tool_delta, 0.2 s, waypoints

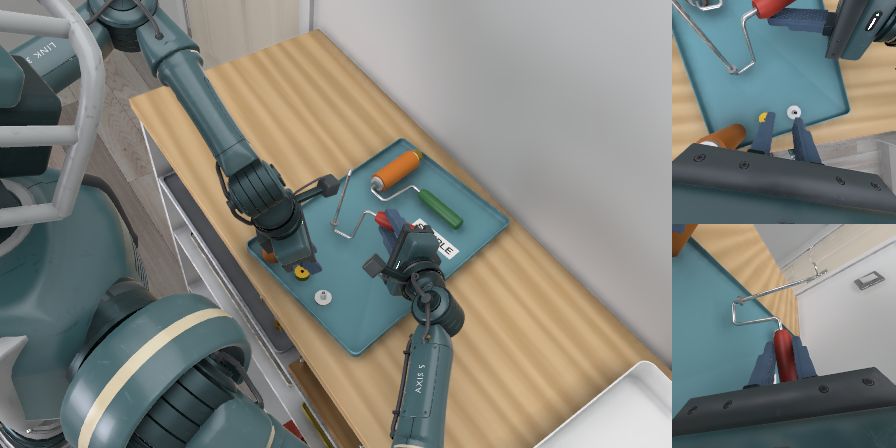R 137 810 596, -25 26 93, 22 -93 31, 24. L 7 810 521, 36 93 9, 24 0 -97, 25. Base. Camera 908, 5 81 59, 100 -6 0

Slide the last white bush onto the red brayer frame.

R495492501481493481477 L501521531499519502500 B500500500
